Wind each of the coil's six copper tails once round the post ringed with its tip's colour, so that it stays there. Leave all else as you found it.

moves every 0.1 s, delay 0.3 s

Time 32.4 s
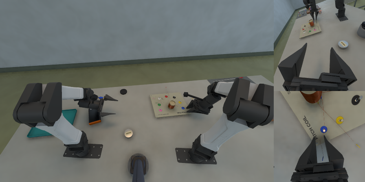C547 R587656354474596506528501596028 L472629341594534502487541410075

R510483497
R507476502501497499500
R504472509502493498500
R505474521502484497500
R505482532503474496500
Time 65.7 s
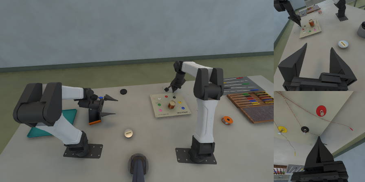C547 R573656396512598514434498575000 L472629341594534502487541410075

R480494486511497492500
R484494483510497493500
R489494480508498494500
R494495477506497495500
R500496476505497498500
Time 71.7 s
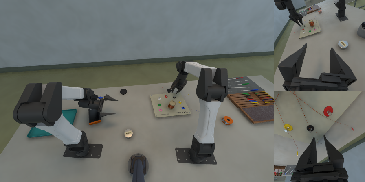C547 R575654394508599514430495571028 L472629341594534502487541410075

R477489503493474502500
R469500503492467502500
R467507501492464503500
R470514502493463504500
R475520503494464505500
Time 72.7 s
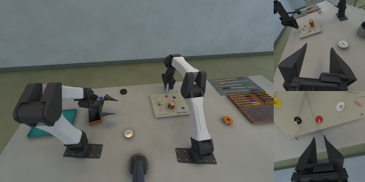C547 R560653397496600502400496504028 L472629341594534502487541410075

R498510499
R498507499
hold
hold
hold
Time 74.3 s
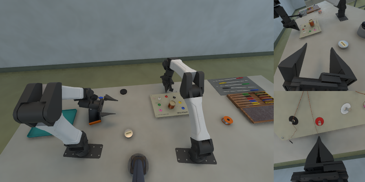C547 R559658397495600502400495499000 L472629341594534502487541410075

R480488500511500500500
R478490497514500500500
R480492493515500500500
R483494493514501501500
R489495496
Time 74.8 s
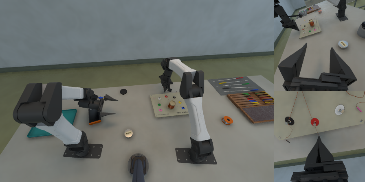C547 R554656397495600508400495498000 L472629341594534502487541410075

R493495500
R495495503504500501500
hold
hold
hold
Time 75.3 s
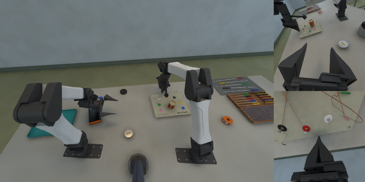C547 R550656393495598519400496498000 L472629341594534502487541410075

hold
hold
hold
hold
hold
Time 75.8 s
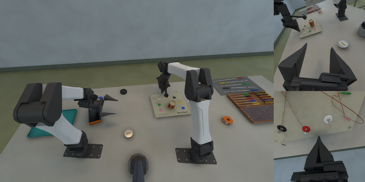C547 R550656393496598520400496498000 L472629341594534502487541410075

hold
hold
hold
R493494497506500501500
R491495491509499501500
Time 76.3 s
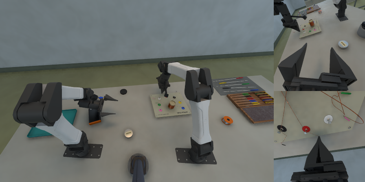C547 R550656393496598520400496498000 L472629341594534502487541410075

R490496484511499501500
R494496481513499501500
R500497478513500501500
R505497478511500501500
R510497479509500502500
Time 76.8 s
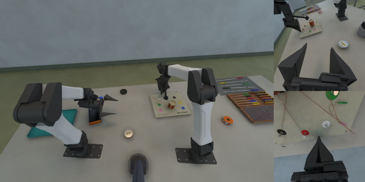C547 R548656389495596528400496496000 L472629341594534502487541410075

R513497480507499502500
R516497483505499502500
R521497485503499503500
R527498486499500504500
R524499498499499507500
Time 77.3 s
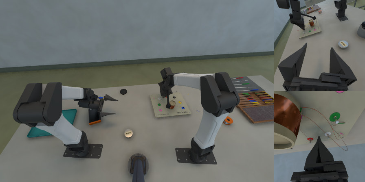C547 R551656381493591542400495494000 L472629341594534502487541410075

R520499505499497510500
R518498508498496513500
R516498512494497514500
R513499517491497513500
R509500519488497511500
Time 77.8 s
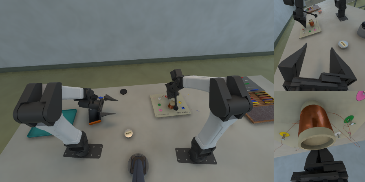C547 R561656379483589542402484492000 L472629341594534502487541410075

R505501519487496508500
R500502519486497505500
R495502517487498502500
R492503515488499497500
R488503513490499493500
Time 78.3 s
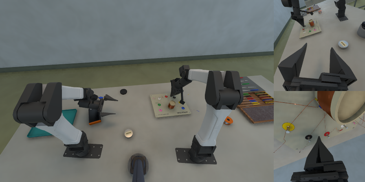C547 R565655385467590528406467492000 L472629341594534502487541410075

R483502512494500488500
R481500509498501485500
R481499504501501486500
R483500499502501489500
R485500495503502490500
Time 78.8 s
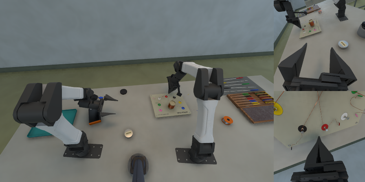C547 R562655392472595513404473496000 L472629341594534502487541410075

R487500493504502492500
R492497493504501495500
hold
hold
hold
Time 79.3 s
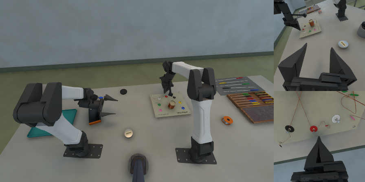C547 R554656391491598516400492497000 L472629341594534502487541410075

hold
hold
hold
hold
hold
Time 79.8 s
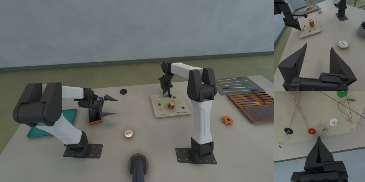C547 R553656391492598517400492496000 L472629341594534502487541410075

hold
hold
hold
hold
R501489501501500500520
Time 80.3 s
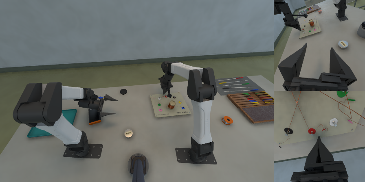C547 R553656391492598517400492496000 L472629341594534502487541410075

R501484501499497499500
R499478499497487496500
R499477497496477494500
R497487491493469492500
R497497486491466490500
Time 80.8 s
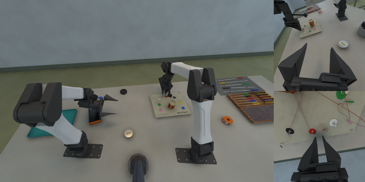C547 R553654390492599515400493495020 L472629341594534502487541410075

R497503483489464490500
R497504482489463492500
R497504481488463493500
R498504482488465495500
R499504488491477496500
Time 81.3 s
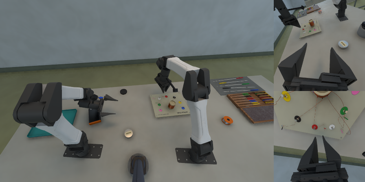C547 R553647386499600503412501452020 L472629341594534502487541410075

R500504495495488498500
hold
hold
R500503501501502501500
R500502502504506504500
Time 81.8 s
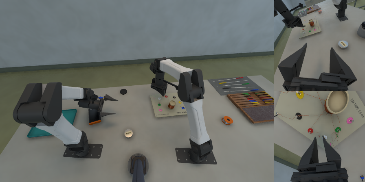C547 R552648379507599490441496419020 L472629341594534502487541410075

R500501502506508506500
R501497503507509507500
R501496504508510508500
R500500504507510508500
R500508501
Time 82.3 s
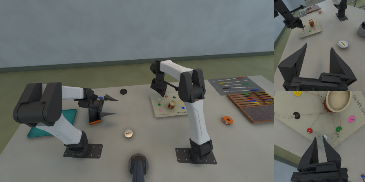C547 R551650380503600493438496422020 L472629341594534502487541410075

R500514499501503502500
R500511498
R500504499
hold
R500501498499501500500
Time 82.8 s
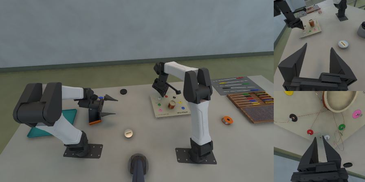C547 R551653381495600500430497428020 L472629341594534502487541410075

hold
hold
R500501499499501501480
hold
R499501499
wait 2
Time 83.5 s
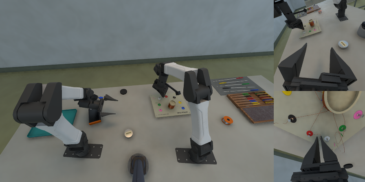C547 R552654381495600500430496428001 L472629341594534502487541410075

hold
R499501500500502500500
R495499507503505500500
R491497514506510501500
R490495519508514501500
R489496520509517502500
R491501519508517502500
R493504519507517502500
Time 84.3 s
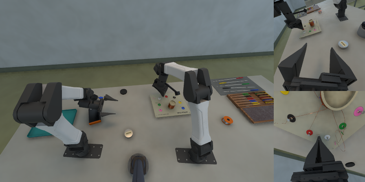C547 R550653383494600504425499434000 L472629341594534502487541410075

R495504521507517502500
R497503523508517503500
R501500524509517504500
R505498524509518505500
R510496523509518506500
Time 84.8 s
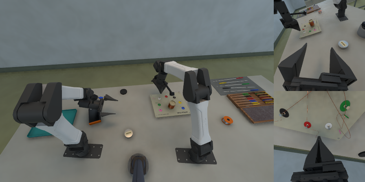C547 R547653390494599516411502454000 L472629341594534502487541410075

R513495523509517506500
R517496520509516506500
R518494518509516506500
R519493515508515506500
R518492514508512506500
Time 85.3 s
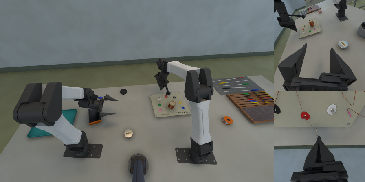C547 R550653400492595531402498482000 L472629341594534502487541410075

R512493510506508504500
hold
hold
hold
R502500507501500501500
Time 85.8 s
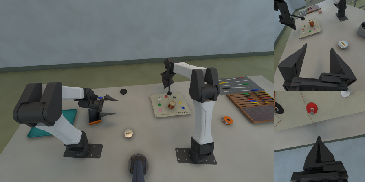C547 R557653405493592539400492499000 L472629341594534502487541410075

R503506511500500500500
R503507515
R501507516500500501500
R501505512
hold
R501501509
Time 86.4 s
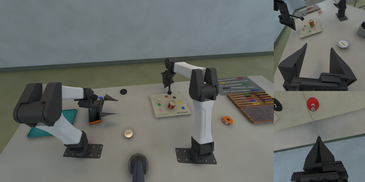C547 R558654407493592539400493500000 L472629341594534502487541410075

hold
hold
hold
hold
hold
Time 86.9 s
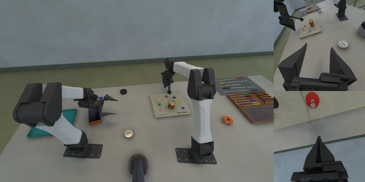C547 R558655408493593537400492500000 L472629341594534502487541410075

hold
hold
hold
hold
R501501507502499501528
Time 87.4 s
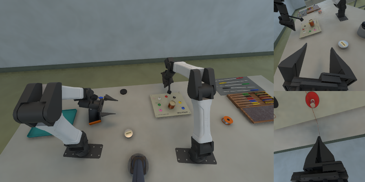C547 R558655409493593537400492500000 L472629341594534502487541410075

hold
hold
hold
R500501504
R501497501498501501500
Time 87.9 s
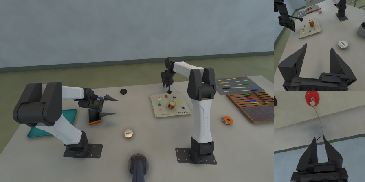C547 R559655409492592538400492500029 L472629341594534502487541410075

R502493497494502502500
R502488491491505505500
R502487486489507508500
R502491482487508510500
R502496481486508510500
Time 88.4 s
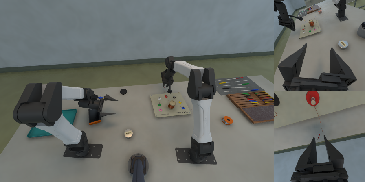C547 R559653408492594534400491502029 L472629341594534502487541410075

R501501481485509510500
R501503482486508509500
R501503489490506507500
hold
R500502500
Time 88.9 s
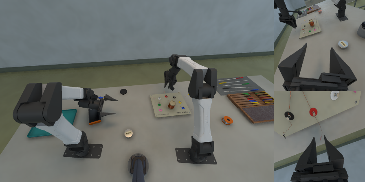C547 R560649400483597518403480515029 L472629341594534502487541410075

hold
hold
hold
hold
hold
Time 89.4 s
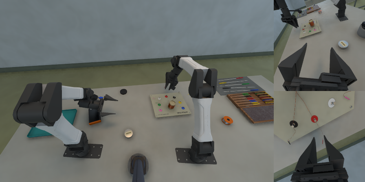C547 R560649397478597512405476521029 L472629341594534502487541410075

hold
hold
hold
hold
R497506500498495496500
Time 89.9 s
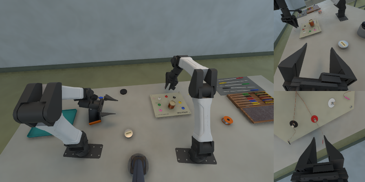C547 R560649397478597512405476521029 L472629341594534502487541410075

R494509499496489491500
R494511499495485488500
R492512498495485489500
R492514499496487491500
R493515500497489493500
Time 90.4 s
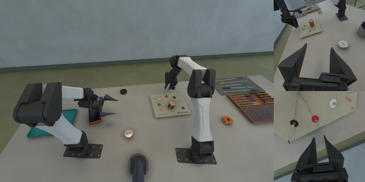C547 R559650397482598509403481516029 L472629341594534502487541410075

R496512501
R499507501500497498500
R500507501
R500510500
R500509498
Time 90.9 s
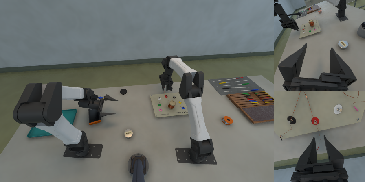C547 R557655397494600502400494499029 L472629341594534502487541410075

hold
hold
hold
R501501500
R501502500
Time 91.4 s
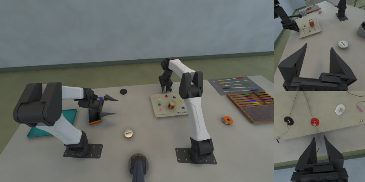C547 R556657397494600502400494498029 L472629341594534502487541410075

hold
hold
hold
R501500501500499500472
hold
hold
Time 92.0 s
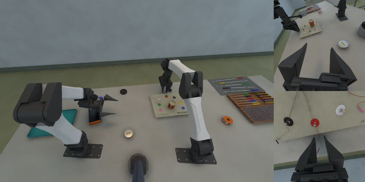C547 R556658397494600502400494498029 L472629341594534502487541410075

hold
hold
R500500501
R499496502502500500500
R499489503503500500500
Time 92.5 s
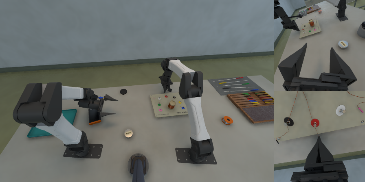C547 R556658397494600501400494498000 L472629341594534502487541410075

R495485503505500500500
R488484502510500500500
R481485499514500500500
R479488494516501500500
R482492493514501501500
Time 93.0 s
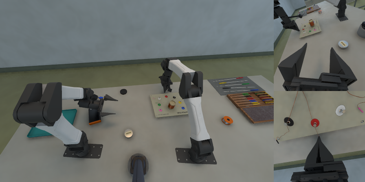C547 R556657397494600502400494498000 L472629341594534502487541410075

hold
hold
R495495504504500501500
hold
hold
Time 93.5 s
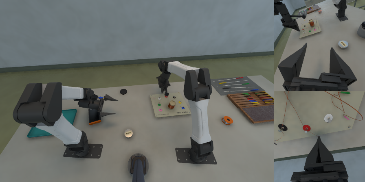C547 R550655393495598517400495498000 L472629341594534502487541410075

hold
hold
hold
hold
hold
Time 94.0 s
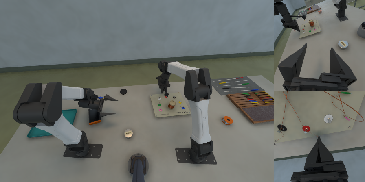C547 R550656393495598517400495497000 L472629341594534502487541410075

hold
hold
hold
R493494499506500501500
R492495493508500501500
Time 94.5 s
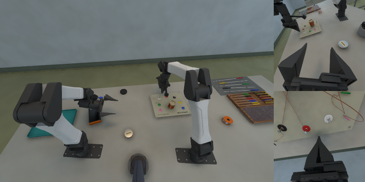C547 R550656393495598517400495497000 L472629341594534502487541410075

R491496486511500501500
R494496481512501501500
R500496478512501501500
R506497477511501501500
R510498479509500501500
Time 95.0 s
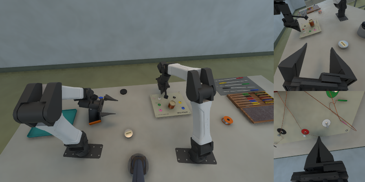C547 R548656390495597524400496497000 L472629341594534502487541410075

R512498480508500501500
R516497484506500502500
R520496487504500503500
R522498492500499505500
R521500498498498507500
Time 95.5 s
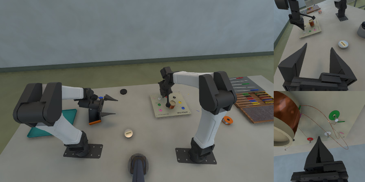C547 R551656382493592539400494496000 L472629341594534502487541410075

R521500503497497510500
R519500505496497513500
R516501510492497514500
R514502512488496513500
R511503514486496509500
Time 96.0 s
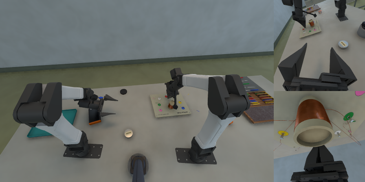C547 R560655380484590540401485495000 L472629341594534502487541410075

R508502516486497506500
R504503517487498502500
R501504518488499499500
R497504517491500494500
R494504516493500490500
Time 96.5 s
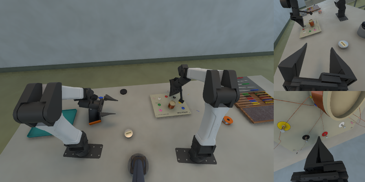C547 R564655386465590524406465493000 L472629341594534502487541410075

R491502516498500486500
R488500516501500484500
R486498511504501485500
R484498506506501487500
R482499502507501490500
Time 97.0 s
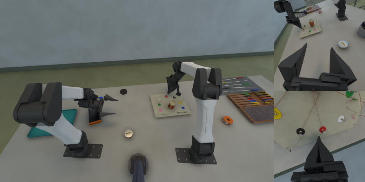C547 R560655391472596509404472498000 L472629341594534502487541410075

R484498498507501492500
hold
R495493501
R496493503504500500500
hold
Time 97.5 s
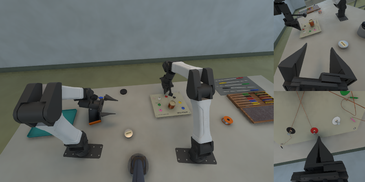C547 R554657391492599513400493498000 L472629341594534502487541410075

R498495501
hold
hold
hold
hold
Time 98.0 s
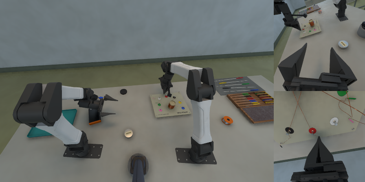C547 R554656391493599515400493498000 L472629341594534502487541410075

hold
hold
hold
hold
hold
